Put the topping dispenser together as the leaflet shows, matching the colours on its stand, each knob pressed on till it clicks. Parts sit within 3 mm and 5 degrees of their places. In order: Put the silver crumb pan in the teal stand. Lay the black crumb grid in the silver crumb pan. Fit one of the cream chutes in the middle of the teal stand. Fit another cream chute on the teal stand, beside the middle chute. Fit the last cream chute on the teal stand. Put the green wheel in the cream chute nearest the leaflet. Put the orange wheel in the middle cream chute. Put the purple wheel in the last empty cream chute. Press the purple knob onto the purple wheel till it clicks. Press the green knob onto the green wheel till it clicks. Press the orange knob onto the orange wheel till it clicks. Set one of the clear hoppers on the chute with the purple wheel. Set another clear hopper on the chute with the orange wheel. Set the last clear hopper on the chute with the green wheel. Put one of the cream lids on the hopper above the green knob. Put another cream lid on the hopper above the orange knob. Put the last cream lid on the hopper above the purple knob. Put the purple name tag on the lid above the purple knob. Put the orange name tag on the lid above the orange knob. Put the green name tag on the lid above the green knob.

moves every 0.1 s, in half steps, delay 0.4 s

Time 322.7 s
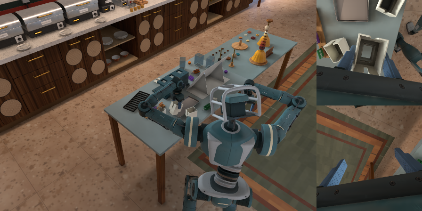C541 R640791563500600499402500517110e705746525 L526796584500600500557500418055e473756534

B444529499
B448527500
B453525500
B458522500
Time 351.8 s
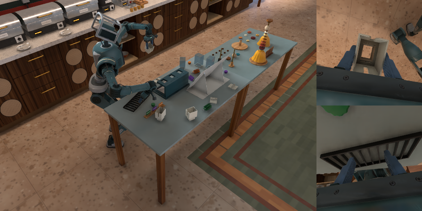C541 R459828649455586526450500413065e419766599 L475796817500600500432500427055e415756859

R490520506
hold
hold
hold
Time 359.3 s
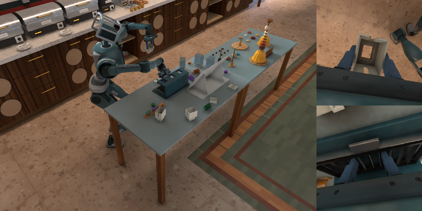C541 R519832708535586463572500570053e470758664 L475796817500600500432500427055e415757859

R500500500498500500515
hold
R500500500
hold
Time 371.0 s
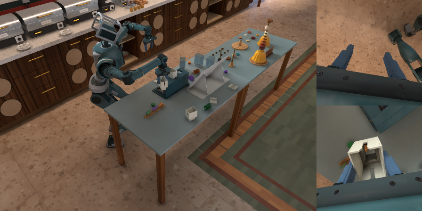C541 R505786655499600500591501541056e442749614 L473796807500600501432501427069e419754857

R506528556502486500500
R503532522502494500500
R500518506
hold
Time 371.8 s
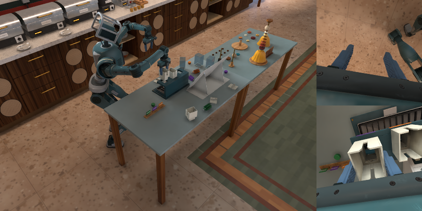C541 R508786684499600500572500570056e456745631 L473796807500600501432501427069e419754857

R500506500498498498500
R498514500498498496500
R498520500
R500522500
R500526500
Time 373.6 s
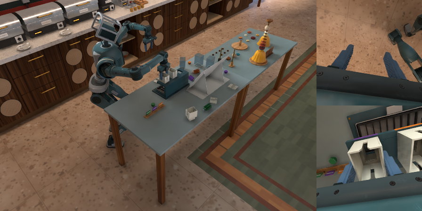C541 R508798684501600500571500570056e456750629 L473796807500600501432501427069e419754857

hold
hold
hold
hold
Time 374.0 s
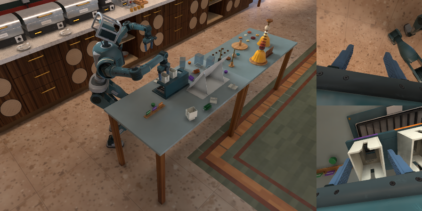C541 R508798684501600500571500570085e456750629 L473796807500600501432501427069e419754857

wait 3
R500488500
R500468500
R500452498500502500500
R498444492500504500500
R493452468498514500500
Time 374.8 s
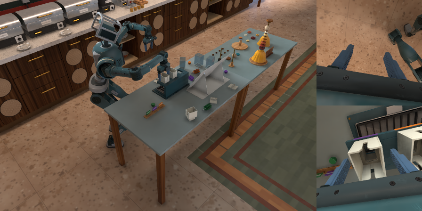C541 R508798684501600500571500570093e456750629 L473796807500600501432501427069e419754857

R486470432496530500500e467484463
R481488409496544498500
R481500401496554498500
R481508401494560496500
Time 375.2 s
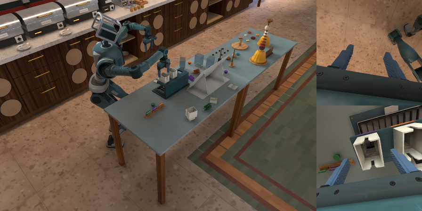C541 R508787682501600499573500569093e456747630 L473796807500600500432501427069e419754857

R481510407492564496500
R481510413492566496500
R483512418494568494500
R483514420494568492500
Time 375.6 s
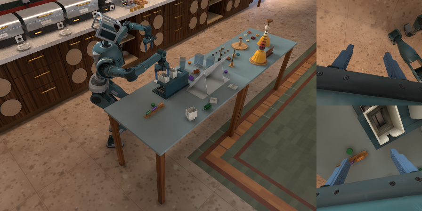C541 R504785663501600496592501539093e447746620 L473796807500600500432501427069e419754857

R486514422492570492500e459508471
R486512424492570490500
R486512426492570488500
R486512426494570488500
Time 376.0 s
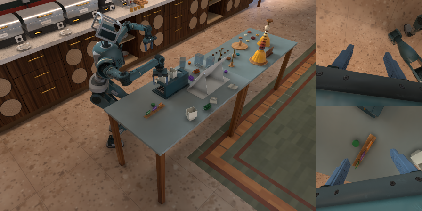C541 R500788644502600490599497490093e438749611 L473796807500600500432501427069e419754857

R486512428494570488500
R486514430494570486500
R486514430491572484500
R486514430493570484500
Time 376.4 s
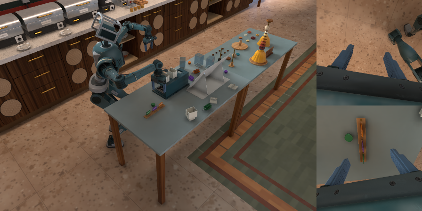C541 R497790628502599484580489441093e430751605 L473796807500600500432501427069e419754857

R486514430493570482500
R486514428493570482500
R486514428493568480500e472508489
R486514428493568480500
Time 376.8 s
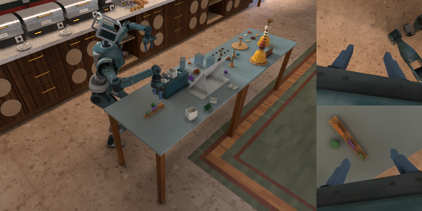C541 R494793612502597478538479410093e423755601 L473796807500600500432501427069e419754857

R486514426493568478500
R486516426493566478500
R486516424493566478500
R484516422493566476500
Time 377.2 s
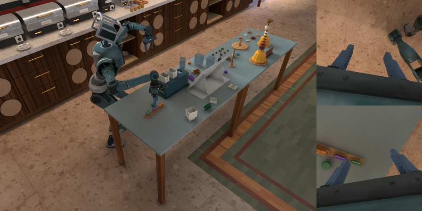C541 R492796597503596472484473405093e417758598 L473796807500600501432501427069e419754857

R483516418493564476500
R483518414493560476500
R481518409493560474500
R481520407493556476500
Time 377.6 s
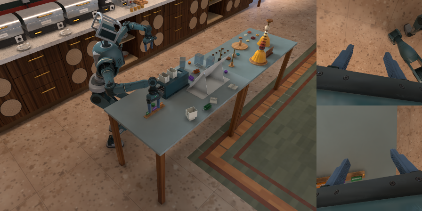C541 R488800580503594467436476427093e413760597 L473796807500600500432501427069e419754857

R481522405495548478500
R481520415495538482500
R484516430496526488500
R493508456498514494500
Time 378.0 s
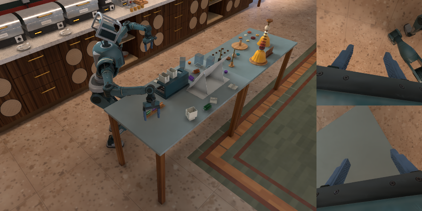C541 R485804561503592461407489465093e409763596 L473796807500600500432501427069e419754857

R497504482
R500500498
R500500502498500500500
hold
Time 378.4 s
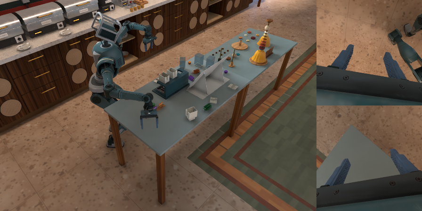C541 R481808544503591458400499490093e410764596 L473796807500600501432501427069e419754857

R500500500
B502501505
B507504519
B515509537
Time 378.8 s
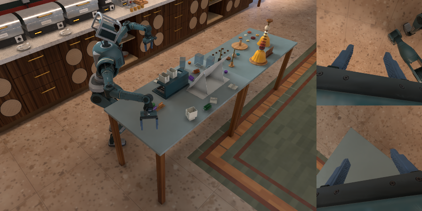C541 R481808543503591458400500491093e410764596 L473796807500600501432501427069e419754857

R504498504500500500500 B520513550
B521513551
B517511542
B510506524
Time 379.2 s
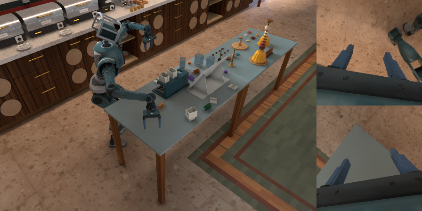C541 R490808547505591458401500488093e414764597 L472796811501600501434501425069e417754858

B505503513
B508503518
B515506535
R504498504 B521508549
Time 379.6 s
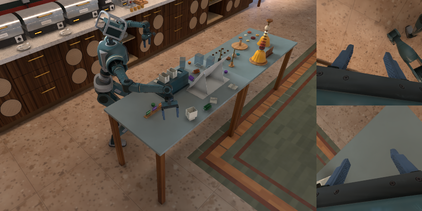C541 R522808571511591459403500474093e441764610 L468796829500600500445501416069e406754868

B523509551
B519507542
B511504525
hold
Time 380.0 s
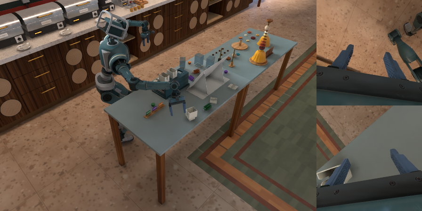C541 R538808584514591460406500467093e453764616 L464796838500600501452501412069e401754872

hold
hold
hold
hold
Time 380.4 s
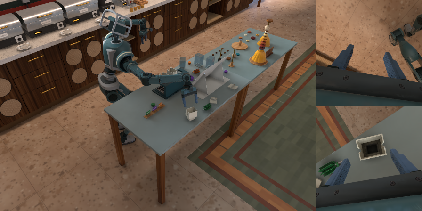C541 R560808606518591462410499457093e474764630 L459796850500600500462500408069e391754877

hold
R502520492
R503540482
R507554476500498500500
R509556476
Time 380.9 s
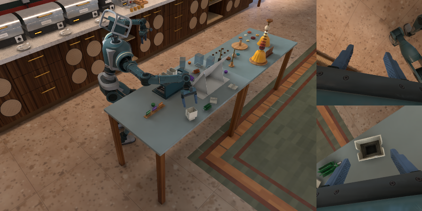C541 R559808604518591462410500457093e474764630 L459796849500600501461501408069e391754877

R509548480
R507538484
R504520492
hold
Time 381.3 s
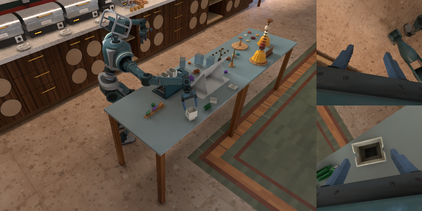C541 R560815601518591462410500457093e475765630 L459796849500600501461501408069e391754877

R500500500
hold
R500500500500500500474
hold
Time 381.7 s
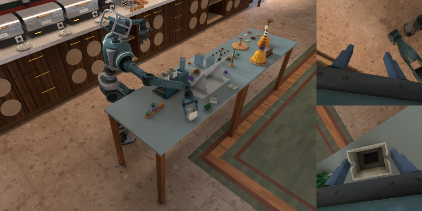C541 R561824598518591462410500457093e477766632 L459796849500600501461501408069e391754877

hold
hold
hold
hold
R500496500500500500494
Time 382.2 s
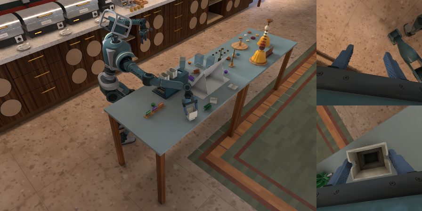C541 R561824598518591462410500457080e477766632 L459796849500600501461501408069e391754877

R500470500500498500500
R500438502502494502500
R498406506502488504500
R498386510504480506500
R499380518504474508500
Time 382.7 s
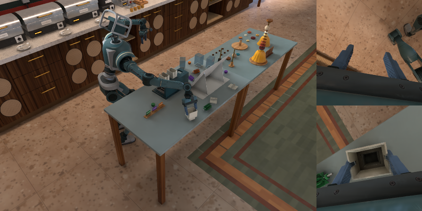C541 R561823598518591462410500457072e477766632 L459796849500600501461501408069e391754877

R497380528504468508500
R495384540506464508500
R496390552506460510500e517458519
R494404570506458508500e508462514
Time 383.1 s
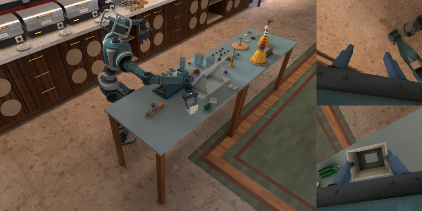C541 R561804599520592466414499448072e476763632 L459796849500600501461501408069e391754877

R491420586506456506500
R487448600506454506500
R488472612506452506500
R488490620506450504500
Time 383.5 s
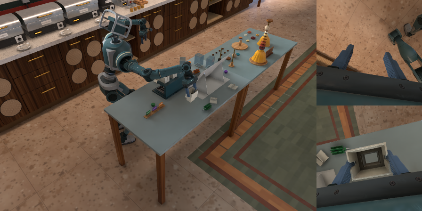C541 R560779607522594475432497427072e479755635 L459796849500600501461501408069e391754877

R486498623506448502500
R486502623508448500500
R486502623508450498500
R486502625506450498500
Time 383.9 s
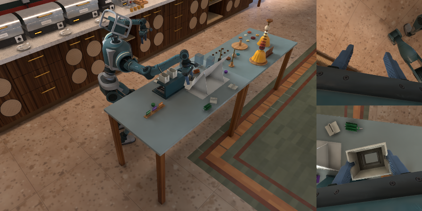C541 R557766628525596487461497408072e479752635 L459796849500600501461501408069e391754877

R486502625506450496500e508492508
R486502625506452494500
R486502625506454492500
R486504627506456492500
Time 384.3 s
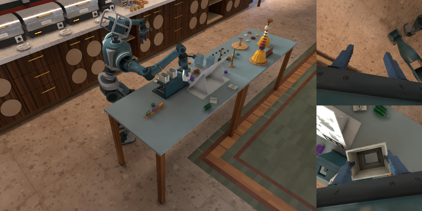C541 R554766655528596500498501400072e478754634 L459796849500600501461501408069e391754877

R486506629504458492500
R486516627504462490500
R486532623504466490500e523492525
R487556604504470492500
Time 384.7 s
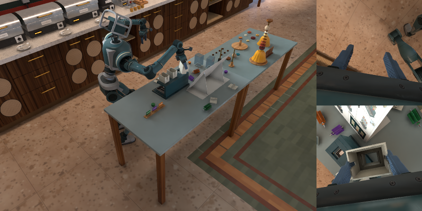C541 R550766681529595513534503406072e481753636 L459796849500600501461501408069e391754877

R489576580504476492500
R493578546502484496500
R499562518502492498500
R500534504
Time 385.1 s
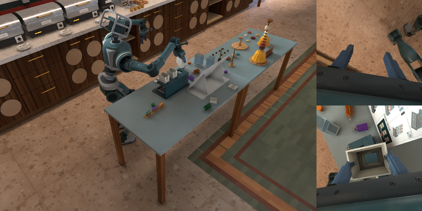C541 R547769708530592524560501420072e486751642 L459796849500600501461501408069e391754877

R500512500
R500502498500500500500
hold
hold
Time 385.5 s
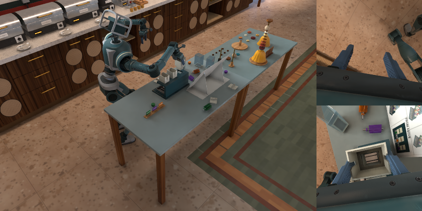C541 R545784720530591529570500428072e488755643 L459796849500600501461501408069e391754877

R500508498498500500500
R500516498
R498522498
R498522500
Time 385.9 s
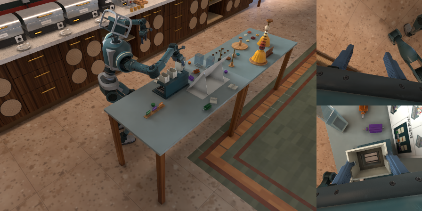C541 R545786720530591530570500429072e488755642 L459796849500600501461501408069e391754877

R500528500
R500532500
R500530500
R500524498500498500500
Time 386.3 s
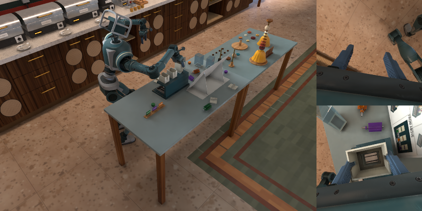C541 R545790719530591529570500429072e488756642 L459796849500600501461501408069e391754877

R500516498
R500510500500500500500
hold
hold
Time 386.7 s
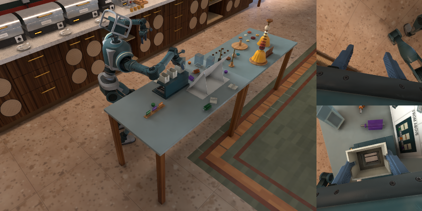C541 R545796720530591529570500429072e487758641 L459796849500600501461501408069e391754877

hold
R500502500500500500515
hold
hold
hold
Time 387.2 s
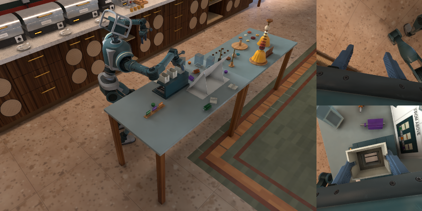C541 R545798719530591529570500429072e487759641 L459796849500600501461501408069e391754877

R496490496
R490472490
R486454486
R484446485
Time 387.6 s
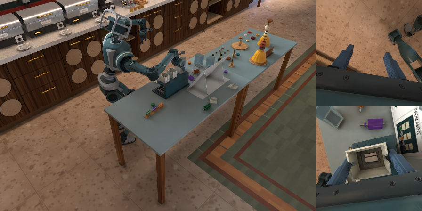C541 R545798719530591529570500429087e487759641 L459796849500600501461501408069e391754877

R485442468498500500500
R492438440
R505446414496502498500
R521466391494502496500
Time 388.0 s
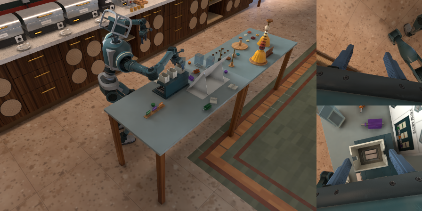C541 R543791717530591529570500429087e486758640 L459796849500600501461501408069e391754877

R534484381492502496500
R540494379492502496500
R544498379490502496500
R544500379488502494500
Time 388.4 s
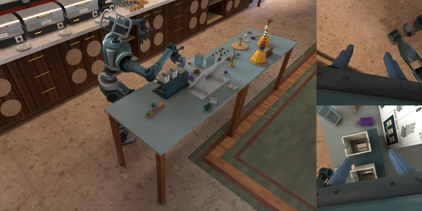C541 R542779703532591527570497429087e481758635 L459796849500600501461501408069e391754877

R544502381488502492500
R544502379488504492500e490496496
R546500378488504492500
R546498378488502492500
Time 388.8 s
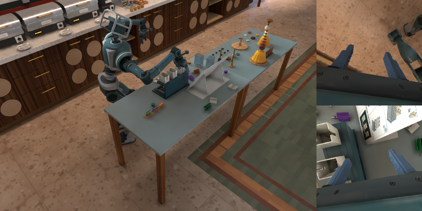C541 R552777676535591521569490428087e474760630 L459796849500600501461501408069e391754877

R544508381488502494500
R544516383488504492500
R541538393488504492500
R535568411488502494500
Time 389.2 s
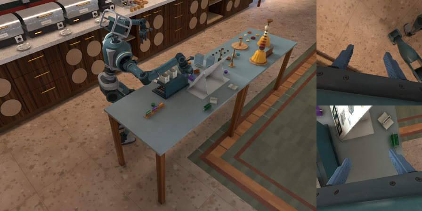C541 R562777650540591513567480428087e472760629 L459796849500600501461501408069e391754877

R528596439488502494500
R519614469490502492500
R516620491492502494500
R522618497492502496500
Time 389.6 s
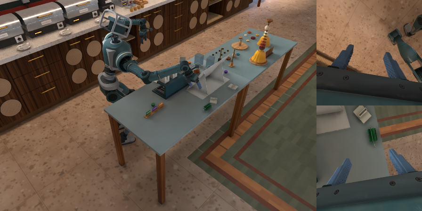C541 R570783626544589505564472429087e475760631 L459796849500600501461501408069e391754877

R528600499494500496500
R528572499
R520542499
R510518502
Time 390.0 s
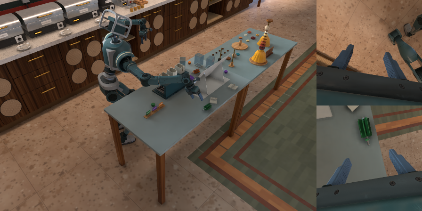C541 R575808619548588498562465430087e474764630 L459796849500600501461501408069e391754877

hold
hold
R510516498500500500460e514498510
R520532495500500500460e529504523
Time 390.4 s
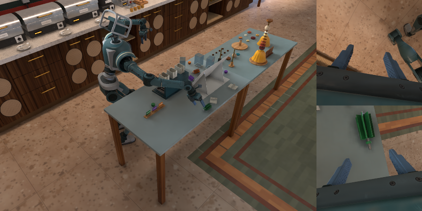C541 R580822619549587496561463430087e478767633 L459796849500600501461501408069e391754877

R528542497500500500460e539512535
R528548497500500500460
R524542497
R518532497
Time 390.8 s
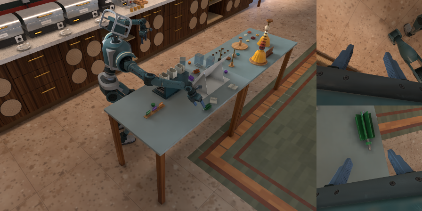C541 R581824619549587496561463430077e480767634 L459796849500600501461501408069e391754877

R510518500
hold
hold
hold
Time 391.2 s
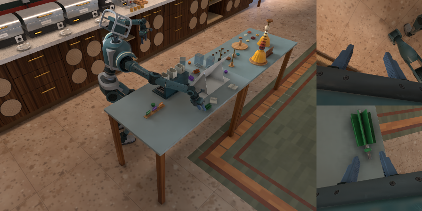C541 R587834618549587496561463430041e489771643 L459796849500600501461501408069e391754877

R500500498500500500468
hold
R500500500
hold
hold
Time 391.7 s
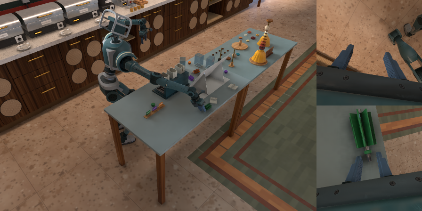C541 R588835618549587496561462431032e491773645 L459796849500600501461501408069e391754877

hold
R500484502500502500500
R500454502
R498420500504506500500
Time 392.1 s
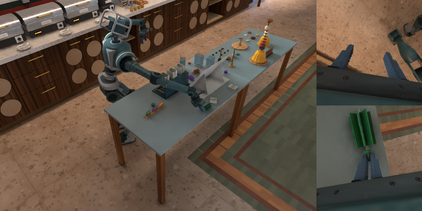C541 R588835618549587496561462431007e491773646 L459796849500600501461501408069e391754877

R498394504508512500500
R496380506510518500500
R494376510512520498500
R492376514514524498500
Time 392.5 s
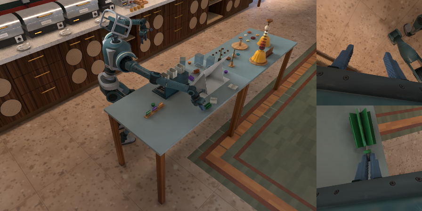C541 R588831618549587496561462430007e490771644 L459796849500600501461501408069e391754877

R491378522514526500500
R489380532516528499500
R485386540518530497500
R478396553520532497500
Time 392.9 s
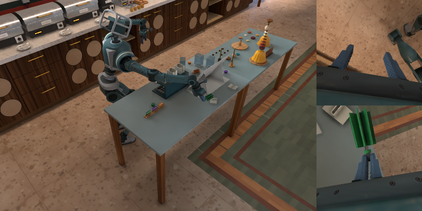C541 R587805619549587496552468421007e487762641 L459796849500600501461501408069e391754877

R470406567520534499500e480468493
R463428583520534499500
R455454597522536497500
R451478606522536497500
